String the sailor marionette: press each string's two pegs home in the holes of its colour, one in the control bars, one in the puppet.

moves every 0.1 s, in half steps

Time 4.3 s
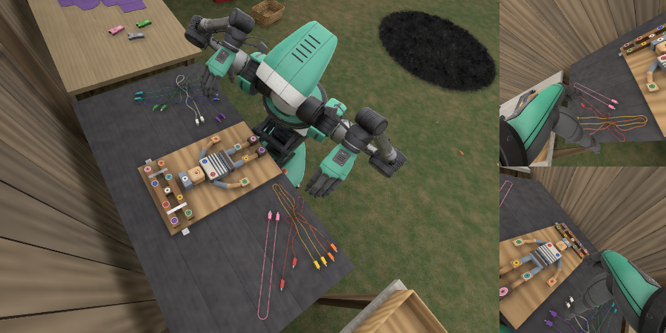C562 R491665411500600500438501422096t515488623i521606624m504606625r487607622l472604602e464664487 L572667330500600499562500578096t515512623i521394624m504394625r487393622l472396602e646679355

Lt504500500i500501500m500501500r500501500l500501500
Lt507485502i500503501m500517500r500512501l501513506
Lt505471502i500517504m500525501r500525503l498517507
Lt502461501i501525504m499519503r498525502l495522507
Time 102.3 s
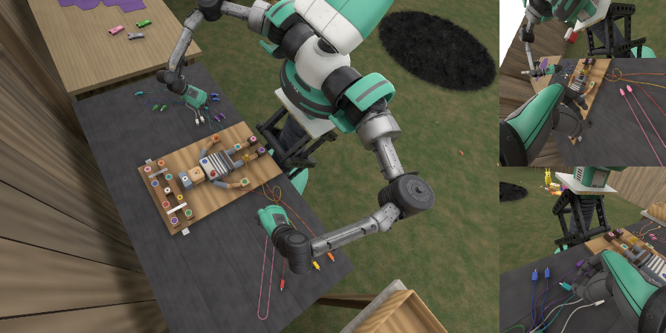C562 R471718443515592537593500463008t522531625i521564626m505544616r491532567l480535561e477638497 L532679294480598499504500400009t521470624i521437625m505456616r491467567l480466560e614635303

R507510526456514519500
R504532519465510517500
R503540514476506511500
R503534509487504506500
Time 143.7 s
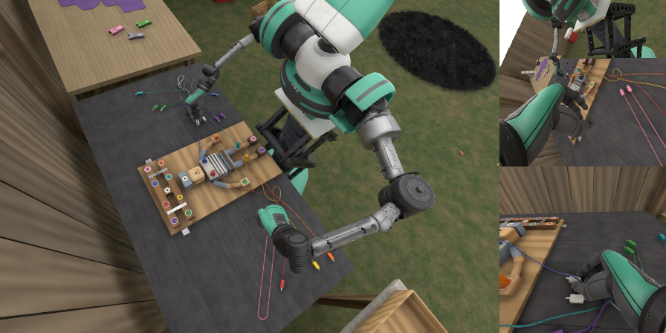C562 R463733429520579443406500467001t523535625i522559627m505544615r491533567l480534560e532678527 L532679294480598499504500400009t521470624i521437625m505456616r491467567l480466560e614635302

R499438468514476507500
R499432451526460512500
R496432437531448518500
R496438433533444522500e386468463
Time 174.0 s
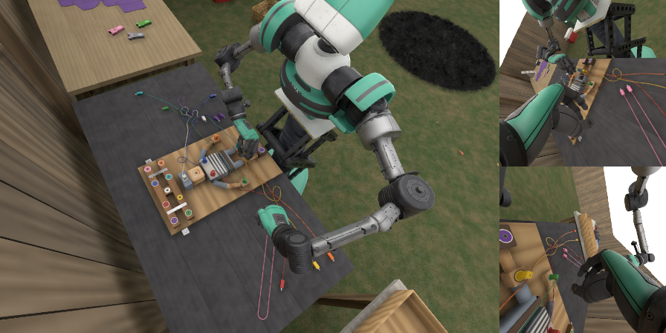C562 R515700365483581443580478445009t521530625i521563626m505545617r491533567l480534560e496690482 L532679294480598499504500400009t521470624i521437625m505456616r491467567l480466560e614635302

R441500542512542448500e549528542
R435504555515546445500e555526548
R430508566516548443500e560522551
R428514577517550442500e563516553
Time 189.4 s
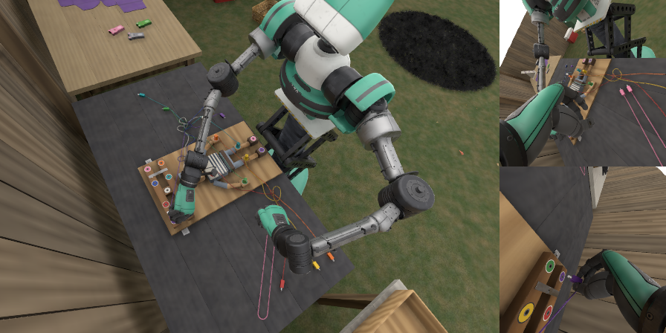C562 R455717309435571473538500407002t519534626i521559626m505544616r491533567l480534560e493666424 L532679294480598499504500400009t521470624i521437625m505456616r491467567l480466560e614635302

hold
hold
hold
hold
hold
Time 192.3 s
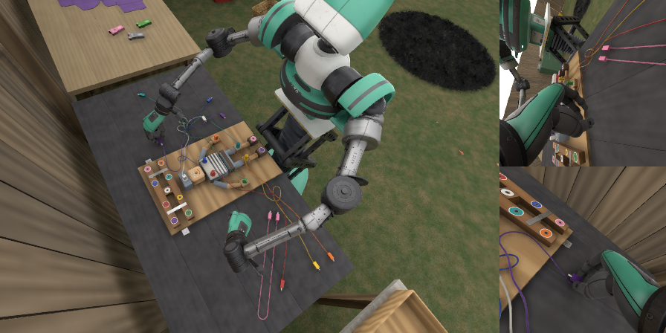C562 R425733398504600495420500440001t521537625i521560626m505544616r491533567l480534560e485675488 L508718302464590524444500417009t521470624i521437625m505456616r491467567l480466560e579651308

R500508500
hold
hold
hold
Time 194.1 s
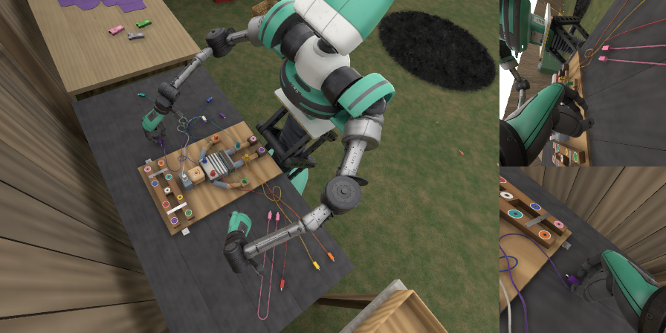C562 R425730398505600494420500440008t522530625i521563625m505544616r491533567l480534560e485674489 L508718302464590524444500417009t521470624i521437625m505456616r491467567l480466560e579651308

R491470513466508475500
R490478522454512468500
R488484526448514466500
R490496527452514471500
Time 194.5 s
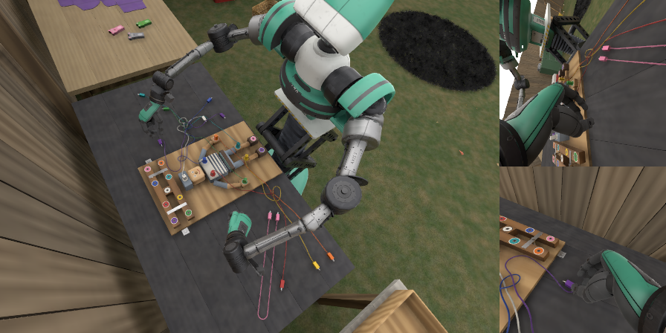C562 R423725401522592466415500447008t522530625i521563625m505544616r491533567l480534560e487673495 L508718302464590524444500417009t521470624i521437625m505456616r491467567l480466560e579651308

R492510523460510476500
R495518518472508484500
R496520514485504490500
R497512508493502496500
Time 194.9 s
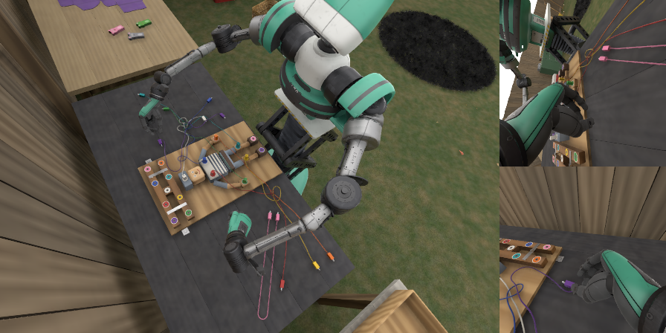C562 R422727404529579447412500452008t522530625i521563625m505544616r491533567l480534560e490676498 L508718302464590524444500417009t521470624i521437625m505456616r491467567l480466560e579651308

hold
hold
R509518489500502500500
R516536479500504500500
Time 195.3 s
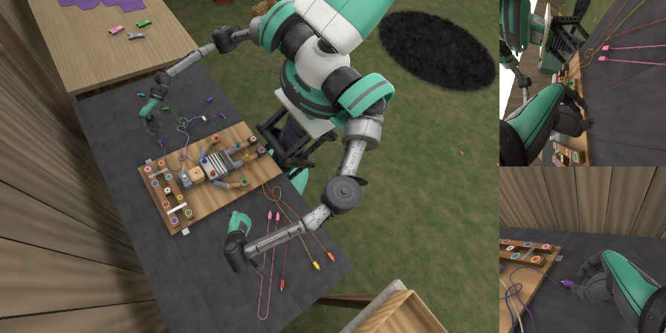C562 R422728404530579446412500452008t522530625i521563625m505544616r491533567l480534560e491677498 L508718302464590524444500417009t521470624i521437625m505456616r491467567l480466560e579651308

R517542475500504500500
R510530481
R507518486
R506510492
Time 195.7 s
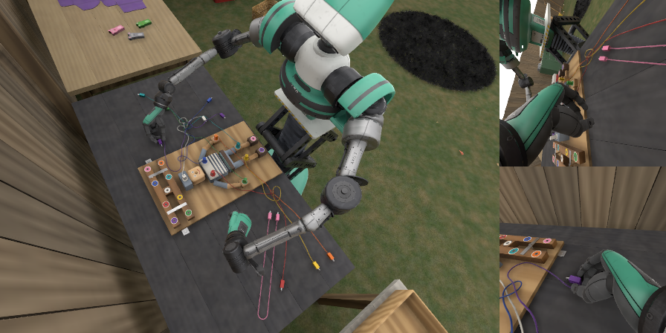C562 R425735400529579445411500454008t522530625i521563625m505544616r491533567l480534560e492680495 L508718302464590524444500417009t521470624i521437625m505456616r491467567l480466560e579651308

hold
Rm500502502
Rm500503503
Rm500504504
Rm500505504 L500500500
Rt499505500i500496500m499506504
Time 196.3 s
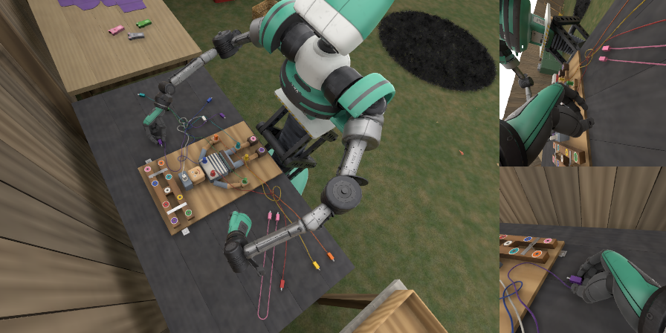C562 R425736399528579445411500454008t522531625i521563625m505544616r491533567l480534560e492681495 L508718302464590524444500417009t521470624i521437625m505456616r491467567l480466560e579651308

Rm499507505
Rt500504500i500496500
Rt500502500i500496500
Rt500504499
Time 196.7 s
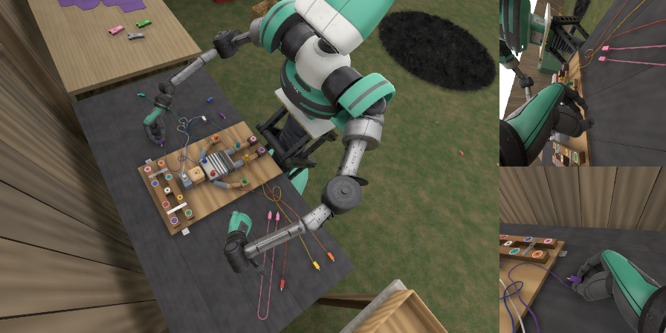C562 R425735399528579445411500454003t521534625i521559626m505544616r491533567l480534560e492681495 L509718302464590524444500417009t521470624i521437625m505456616r491467567l480466560e579651308

Rt500505499i500496500
Rt501507498m500506504
Rt502508498i499495499
Rt502508497i499493498
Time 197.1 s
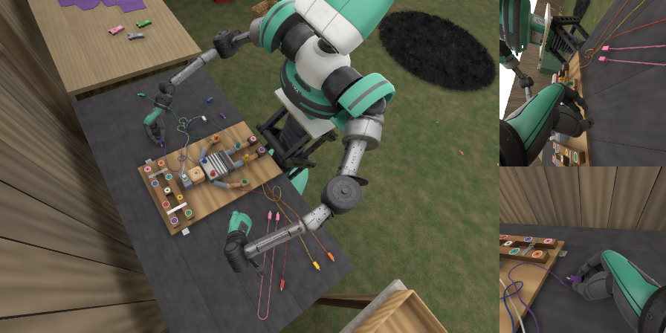C562 R425735399528579445411500454002t522536625i521560627m505545616r491533567l480534560e492681495 L508718302464590524444500417009t521470624i521437625m505456616r491467567l480466560e579651308

Ri499492497
hold
hold
hold
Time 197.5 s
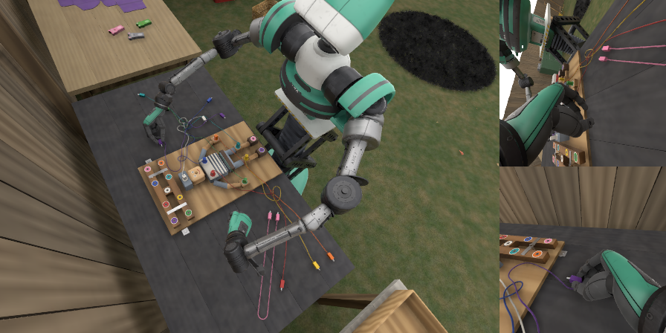C562 R425735399528579445411500454001t523536624i521559626m505545616r491533567l480534560e492681495 L508718302464590524444500417009t521470624i521437625m505456616r491467567l480466560e579651308

R503482495502498501500
R505456484505494503500e485476505
R510426459517480511500t498500500i500497499m500497498
R519414436530464520500t497500501i501495499
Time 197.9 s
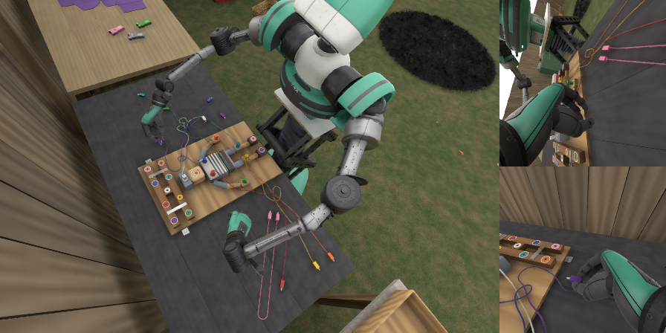C562 R426728396529582450414500449004t523535624i521559626m505548619r491533567l480534560e489677495 L508718302464590524444500417009t521470624i521437625m505456616r491467567l480466560e579651308

R529408412538452530500t497501501i501493498
R534412401539448535500t499504500i500492497
R538422388538446540500t502507499
R542436382535446542500t502510497
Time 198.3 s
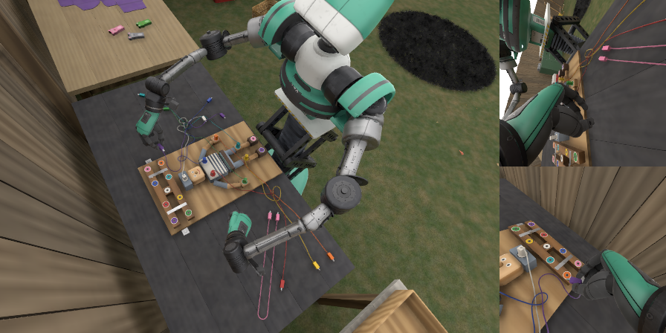C562 R432712378520596483436499423003t520532626i522556625m505544616r491533567l480534560e480671478 L508718302464590524444500417009t521470624i521437625m505456616r491467567l480466560e579651308

R546456375530444546500
R548474373525444550500
R550490373518446553500
R550498373514446552500e512478398
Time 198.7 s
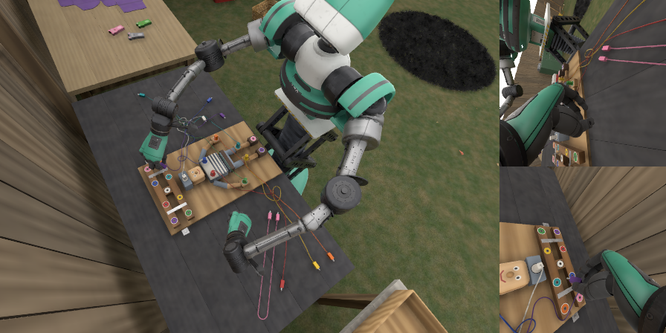C562 R441706351485599504475500403002t521534625i522558625m505544616r491533567l480534560e478666454 L508718302464590524444500417009t521470624i521437625m505456616r491467567l480466560e579651308

R551508375508446553500
R548516376504446555500
R549530382497446555500
R546538387491446554500
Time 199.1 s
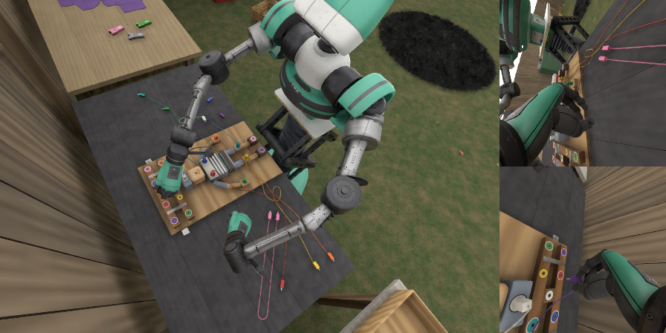C562 R449709326450586494512501401002t521534625i522558625m505544616r491533567l480534560e483663436 L508718302464590524444500417009t521470624i521437625m505456616r491467567l480466560e579651308

R539546404489452546500
R531542420487462537500
R521534442489474524500
R516526461493484514500
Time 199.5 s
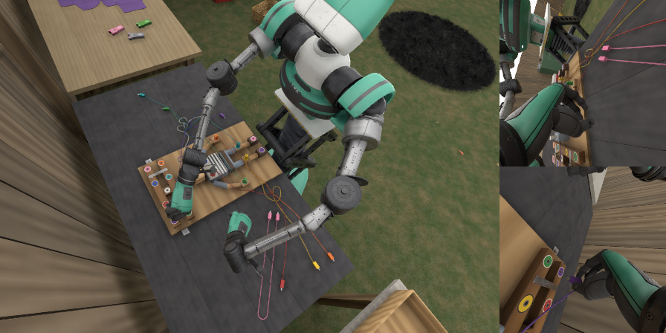C562 R454716310435572476536501407002t521534625i522558625m505544616r491533567l480534560e492665425 L508718302464590524444500417009t521470624i521437625m505456616r491467567l480466560e579651308

R508522481e515498481
R504520493e507496490
Re501496498
R500504500498500499500
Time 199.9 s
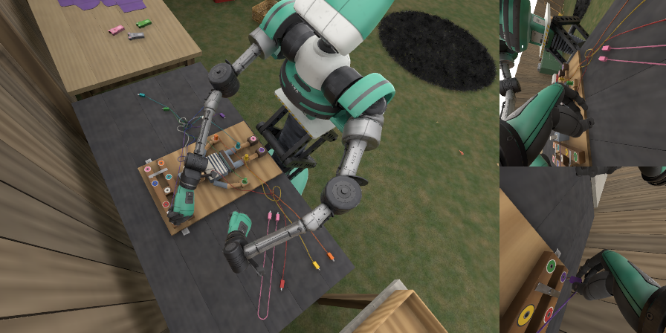C562 R455719308434571474537500407002t521534625i522558625m505544616r491533567l480534560e494665422 L508718302464590524444500417009t521470624i521437625m505456616r491467567l480466560e579651308

hold
hold
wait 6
R502504501
R503508499
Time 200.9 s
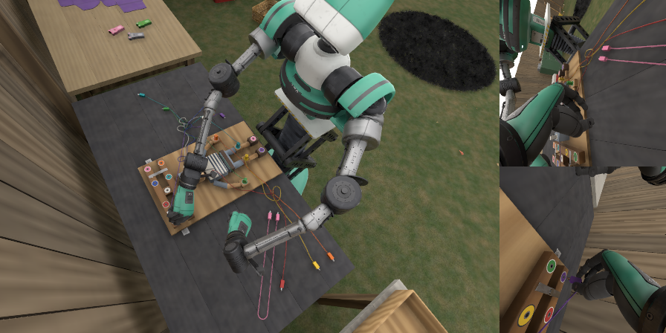C562 R455719308434571474537500407002t521534625i522558625m505544616r491533567l480534560e494665422 L508718302464590524444500417009t521470624i521437625m505456616r491467567l480466560e579651308

R503512499e499494497
R503510499e498490496
R499508502
R499506502
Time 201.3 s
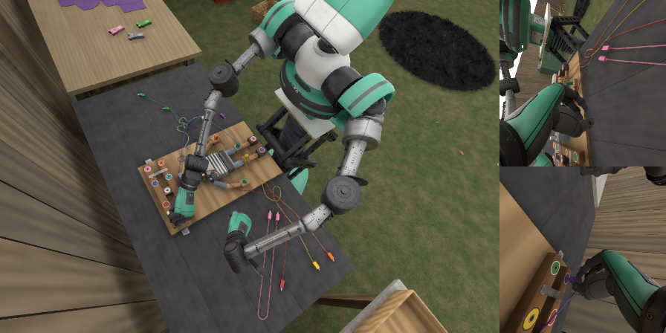C562 R455721308434571473537500407002t521534625i522558625m505544616r491533567l480534560e494664421 L508718302464590524444500417009t521470624i521437625m505456616r491467567l480466560e579651308

R501506503
hold
hold
hold
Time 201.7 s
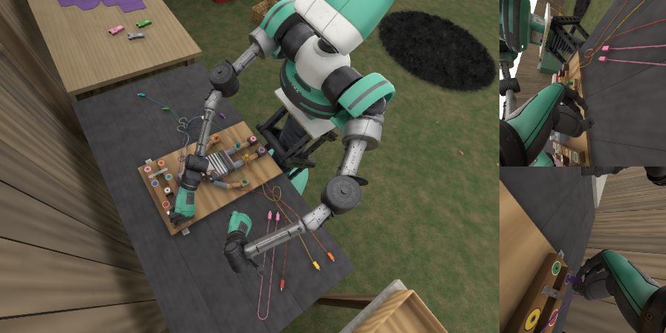C562 R455721308434571473538500407002t521534625i522558625m505544616r491533567l480534560e494664422 L508718302464590524444500417009t521470624i521437625m505456616r491467567l480466560e579651308

R497506501
R499508502
R502510501
R505508503
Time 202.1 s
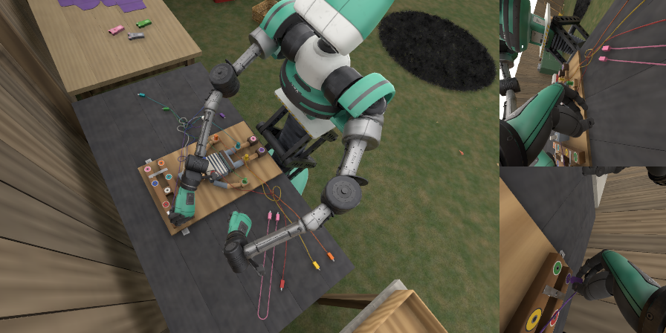C562 R455722308434570473538500407002t521534625i522558625m505544616r491533567l480534560e494665421 L508718302464590524444500417009t521470624i521437625m505456616r491467567l480466560e579651308

hold
hold
R500506500
hold
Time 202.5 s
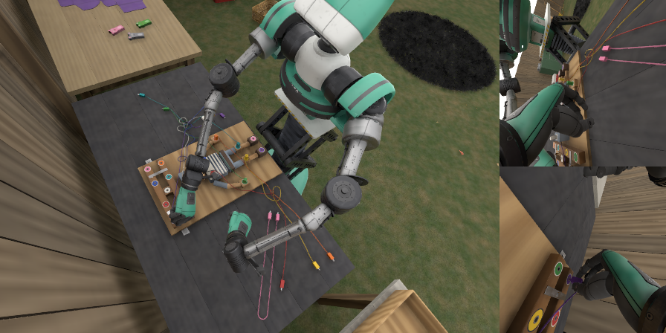C562 R455722308434570473538500407002t521534625i522557625m505543615r491533567l480534560e494665422 L508718302464590524444500417009t521470624i521437625m505456616r491467567l480466560e579651308

hold
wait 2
Rt500499500i500501500
Rt505493499i500504500
Rt508494499
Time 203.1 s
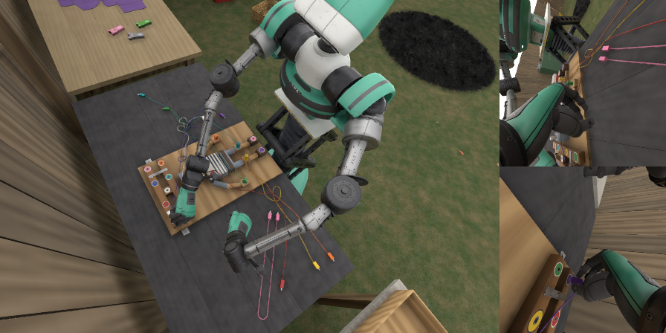C562 R456722308434570473538500407006t523530625i522560625m505543615r491533567l480534560e494665422 L508718302464590524444500417009t521470624i521437625m505456616r491467567l480466560e579651308

Rt507494498i500504500
Rt499498500i500503500
Rt495502500
Ri499501500
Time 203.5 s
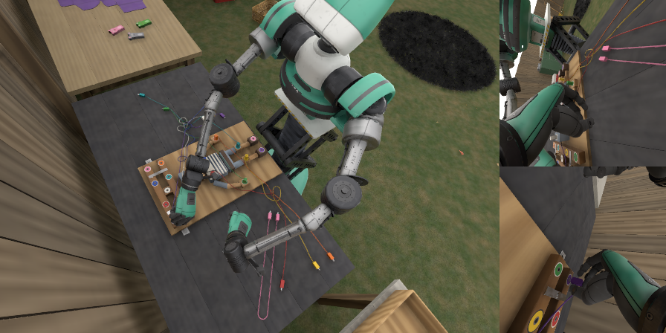C562 R456722308434570473538500407010t524528624i522563625m505543614r491533567l480534560e494665422 L508718302464590524444500417009t521470624i521437625m505456616r491467567l480466560e579651308

Rt497503500
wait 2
R499508502
R499510502t500501500
R499514502
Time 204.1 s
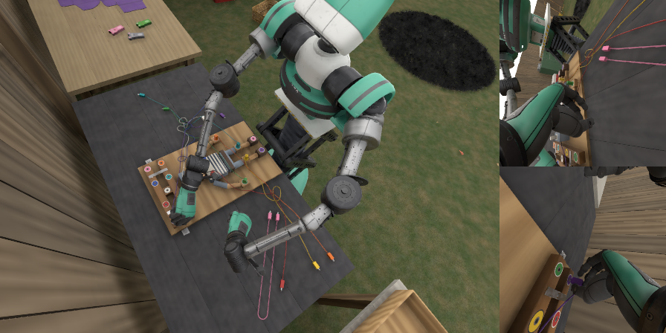C562 R456723308434570473538500407008t522530624i521563625m505542614r491533567l480534560e494665421 L508718302464590524444500417009t521470624i521437625m505456616r491467567l480466560e579651308

R499516502m500505504
R500516500m500508506
R500518500t499501500m499512509
R498520499m499515510
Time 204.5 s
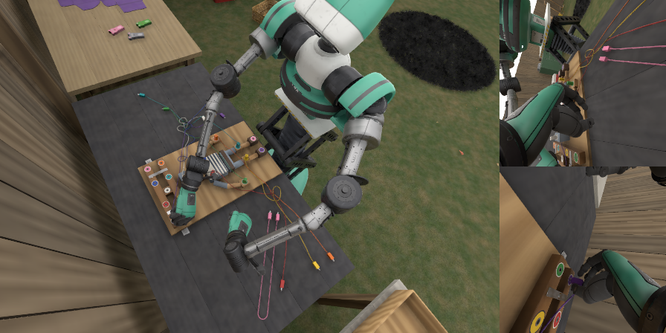C562 R456723308434570473538500407008t522530625i521563625m505542614r491533567l480534560e495665421 L509718302464590524444500417009t521470624i521437625m505456616r491467567l480466560e579651308

R496524499m498515510
R496526499m498514509
R497522498m499512509
R497522501m499510508
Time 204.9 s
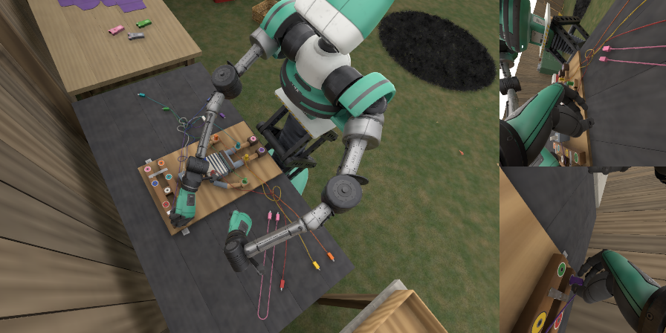C562 R455724308434570473538499407008t521531625i521563625m505545615r491533567l480534560e496665420 L509718303464590524444499417009t521470624i521437625m505456616r491467567l480466560e579651308

R499518502m500509508
R503498507
R507476512m501508508
R503474509t501500500m501508507
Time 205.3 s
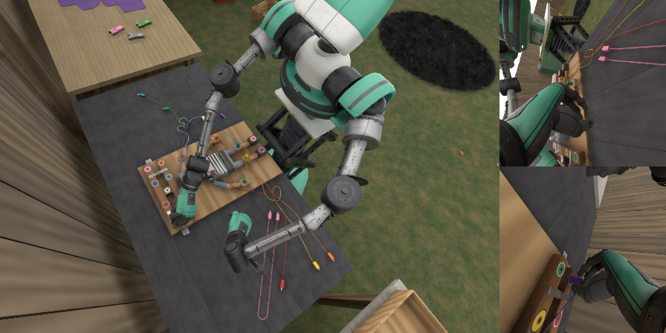C562 R456723309434571474537500407010t521531625i521563625m505548620r491533567l480534560e494665422 L508718302464590524444500417009t521470624i521437625m505456616r491467567l480466560e579651308

R502482504m500500501
Rm499494495
Rm499493494
hold
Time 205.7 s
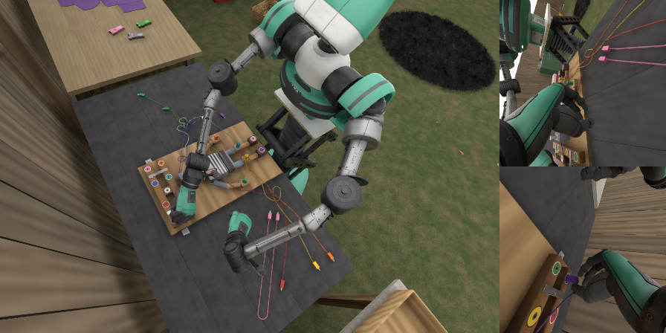C562 R456721309434571474537500407009t522531625i521563625m505546618r491533567l480534560e492665424 L508718302464590524444500417009t521470624i521437625m505456616r491467567l480466560e579651308

hold
hold
hold
hold
R513484506501498498500
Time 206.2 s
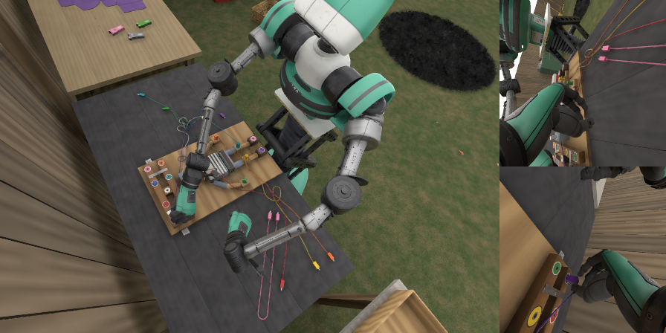C562 R456721309434571474537500407008t522531625i521563625m504545616r491533567l480534560e492665424 L508718302464590524444500417009t521470624i521437625m505456616r491467567l480466560e579651308

R524464518502498497500
R524442544505494489500
R516432570509492479500
R508434596513488473500
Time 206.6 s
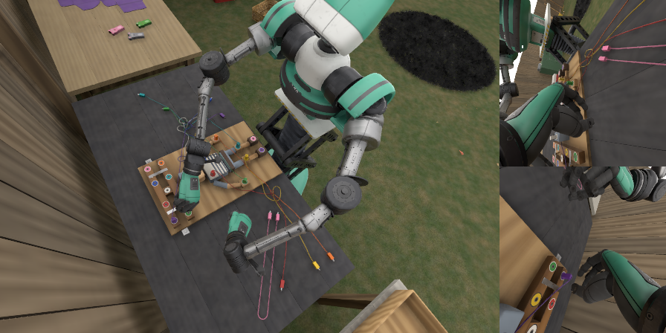C562 R461709319442577474541500409008t522531625i521563625m504545616r491533567l480534560e484662434 L508718302464590524444500417009t521470624i521437625m505456616r491467567l480466560e579651308

R506446611516486468500
R502466624518484466500e456474603
R502480628518484466500e466480602
R502492631519484467500
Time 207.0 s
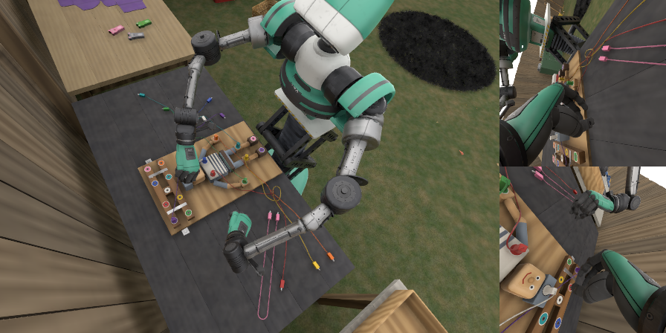C562 R462704340460589477549500413008t522531625i521563625m504545616r491533567l480534560e475657454 L508718302464590524444500417009t521470624i521437625m505456616r491467567l480466560e579651308

R502498631521484468500
R503500629523484469500
R503500629523484469500
R503498629524484468500
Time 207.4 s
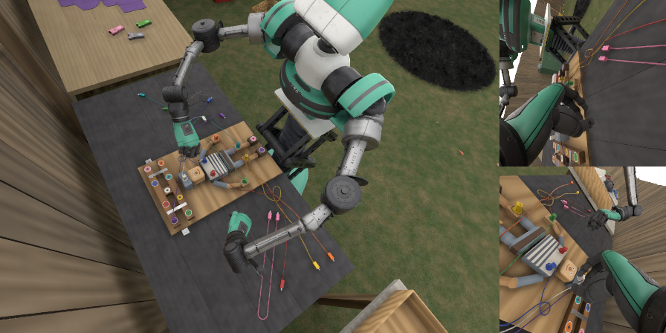C562 R464704369484598489559500419008t522531625i521563625m504545616r491533567l480534560e473657471 L508718302464590524444500417009t521470624i521437625m505456616r491467567l480466560e579651308

R503500629524484468500e505488565
R503500629524484470500
R503502626526484472500
R503510626526484472500
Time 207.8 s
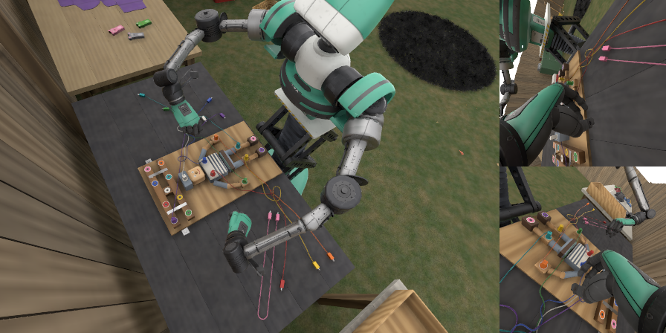C562 R466704392501600502567500425008t522531625i521563625m504545616r491533567l480534560e475655484 L508718302464590524444500417009t521470624i521437625m505456616r491467567l480466560e579651308

R504520625528484473500
R502532624528484473500
R505544620529486474500
R504554618529486474500e509504523
